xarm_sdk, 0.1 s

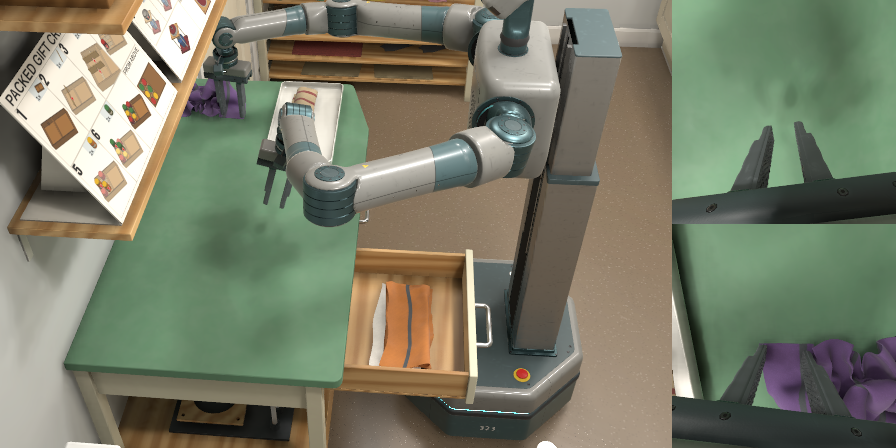R 795 -272 815, -1 0 -100, 98 -19 -1, 48. L 605 160 861, 26 0 -97, 97 0 26, 30. Base. Camera 298 1636 2195, 8 -72 -69, -100 -9 -2
right.set_servo_cartesian([795.1, -271.6, 814.9, -179.7, 0.2, 79.2])
right.set_gripper_position(320)
left.set_servo_cartesian([605.4, 159.6, 860.6, 165.2, -0.2, 89.8])
left.set_gripper_position(198)
base.move(0.0, 0.0, 0.0)

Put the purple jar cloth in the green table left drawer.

right.set_servo_cartesian([795.7, -271.7, 812.7, -179.7, 0.2, 79.2])
base.move(0.0, -0.2, 0.0)
